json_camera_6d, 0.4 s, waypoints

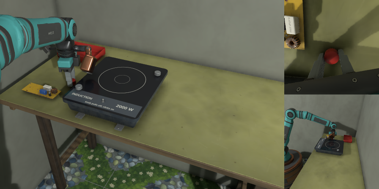R -291 -57 1113, -2 81 59, 4 -59 81, 33. Base. Camera 639, 1 -80 -59
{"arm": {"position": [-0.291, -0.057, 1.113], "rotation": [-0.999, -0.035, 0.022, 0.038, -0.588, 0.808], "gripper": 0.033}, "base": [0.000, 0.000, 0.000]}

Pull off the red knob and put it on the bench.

{"arm": {"position": [-0.291, -0.048, 1.119], "rotation": [-0.999, -0.034, 0.021, 0.037, -0.588, 0.808], "gripper": 0.023}, "base": [0.000, 0.000, 0.000]}
